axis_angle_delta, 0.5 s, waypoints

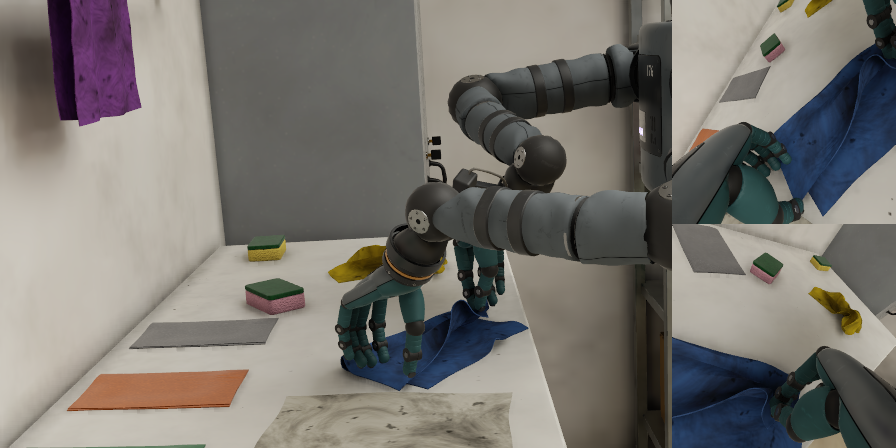R 350 15 49, 7 8 -99, 56 -83 -3, 0, tips 16 39 123, 21 46 124, 8 50 125, -13 47 122, -27 49 109. L 456 185 31, 1 -1 -100, -68 74 -2, 41, tips 15 -19 124, 22 -75 126, 3 -76 125, -13 -74 122, -28 -78 110. Camera 380 1201 401, 13 -97 -19, -99 -11 -8

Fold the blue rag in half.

right position: 0.0 -0.1 0.0; rotation: 0.87 -0.50 0.01 2.5; thumb: 0.5 3.9 -2.3; index: -0.4 -2.2 -1.3; middle: -0.3 -1.1 -0.6; little: 0.0 0.0 0.0
left position: 1.3 -1.2 0.1; rotation: -0.59 0.63 0.50 2.1; gripper: 4.6; thumb: 0.0 0.3 0.0; index: -0.1 -0.3 -0.1; middle: 0.0 -0.1 0.0; ring: 0.0 -0.3 0.0; little: 0.0 -0.2 0.0
